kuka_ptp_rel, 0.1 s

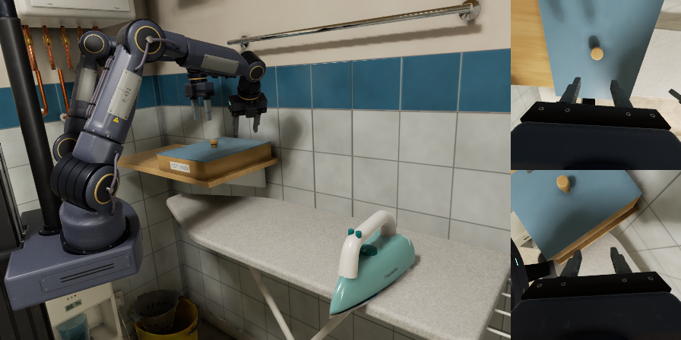R joints -38 40 -35 72 -147 -69 100, 556 -11 1161, 9 49 -87, 98 -18 0, 54. L joints -21 22 -8 78 -16 85 35, 483 184 1194, 0 0 -100, 33 -94 0, 56. Torso joints 587. Base. Camera 43 -1079 1354, 43 86 -27, 88 -47 -8

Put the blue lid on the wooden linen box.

END
